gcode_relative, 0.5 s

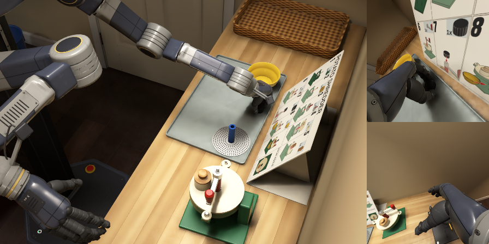R 525 -318 1220, 31 59 -74, 88 -47 -1, 96, tips 15 -12 123, 21 106 124, 4 106 125, -13 107 122, -28 104 102. L 626 421 823, 0 0 -100, -28 -96 0, 29, tips 15 -24 124, 24 -68 126, 6 -68 126, -10 -40 66, -21 -39 60. Base. Camera 917 -597 1997, -33 55 -77, 87 48 -3

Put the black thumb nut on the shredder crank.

T2 G91 G1 X0.3 Y-0.3 Z0.1 A-0.1 B0.2 C-0.3 S10.3
T2 M100 (thumb) -0.1 -4.4 -0.7
T2 M100 (index) -0.7 3.0 -0.6
T2 M100 (middle) 0.0 2.9 -0.5
T2 M100 (little) -0.3 -0.1 -1.0
